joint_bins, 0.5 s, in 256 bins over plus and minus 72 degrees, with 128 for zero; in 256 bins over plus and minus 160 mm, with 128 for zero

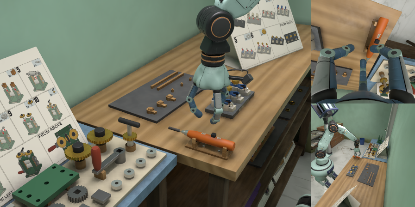R joints -40 21 107 -9 45 -29, 344 298 89, 1 0 -100, 26 97 0, 42, tips 0 -33 146, 24 13 145, -24 13 145. Torso joints 225. Base. Camera -14 1125 584, 48 -75 -46, -85 -53 -2

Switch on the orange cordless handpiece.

125 131 124 127 130 110 92 128 128 128 129 129 128 127 129 128 128 128 128 128
